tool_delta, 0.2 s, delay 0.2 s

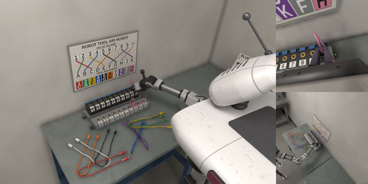R 29 918 1296, -45 64 62, 81 0 58, 14. Base. Camera 1025, 3 60 80, 100 -6 0

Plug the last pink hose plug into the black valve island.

R499500499500500500510 B500500500
